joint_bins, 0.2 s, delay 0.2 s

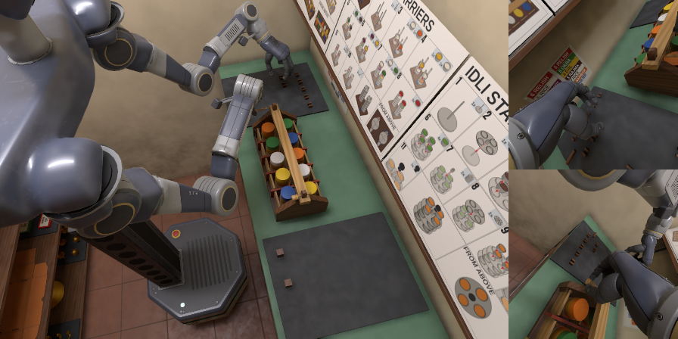R joints -31 41 -30 67 31 -66 -36, 418 240 155, 20 0 -98, 1 100 0, 3, tips 15 34 124, 16 58 125, 7 45 62, -10 43 56, -22 42 51. L joints 30 43 16 56 31 -92 -74, 552 402 144, 2 -12 -99, -81 58 -9, 41, tips 15 -19 125, 24 -75 126, 6 -74 125, -10 -40 66, -22 -39 60. Torso joints 754. Base. Camera 308 -485 944, 6 52 -85, 97 -22 -6

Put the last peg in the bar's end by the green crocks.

128 130 130 124 129 129 130 1 128 128 128 128 128 128 128 128 128 128 128 128 128 128 128 128 128 128 128 128 128 128 108 128 128 128 128 128 128 128 128 128 128 128 128 128 128 128 128 128 128 128
